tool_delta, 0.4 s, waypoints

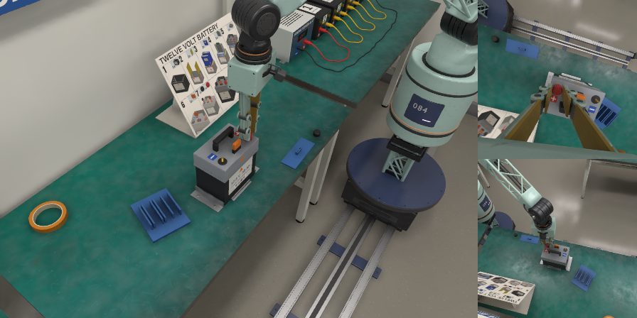R 52 731 825, 0 100 0, -46 0 -89, 27. Base. Camera 932, 3 72 69, 100 -3 0

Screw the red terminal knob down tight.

R500500500500500578493 B500500500
